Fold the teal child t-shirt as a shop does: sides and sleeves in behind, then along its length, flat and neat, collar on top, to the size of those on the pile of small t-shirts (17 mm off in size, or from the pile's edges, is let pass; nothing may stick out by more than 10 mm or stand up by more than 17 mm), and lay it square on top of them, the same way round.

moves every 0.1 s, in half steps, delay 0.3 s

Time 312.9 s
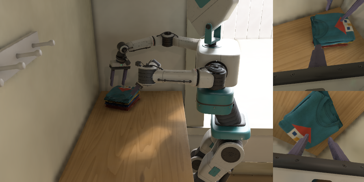C523 R462688707479597511412486454072e548617721 L488689672450579536539484591000e511622575

R477504483512476505500 L491506511493502498500
R475506484512476505493 L491506511495500497500
R475508486512476505500 L488506509495500497500
R475508486512476505493 L491508511495500497500
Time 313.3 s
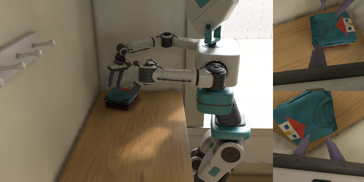C523 R457688703472595513425487435058e546618718 L486690674452581532539487591000e511622578

R476510488512478505500 L491508511496500499500
R478512487510478506493 L491510511496500499500
R480512489512476505500 L491510511495500497500
R485512490512476505493 L491510511495500497500
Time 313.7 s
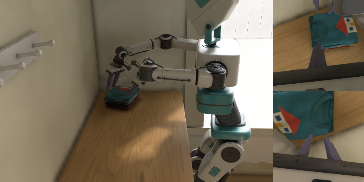C523 R451690700466593516439492421044e544619714 L484692676454584529539490592000e512622583

R485512490510478506500 L492510508495502497500
R488514493507486504493 L493510506493502498500
R490518492 L496512507495500497500
R492520494501500504493 L497512505496500499500
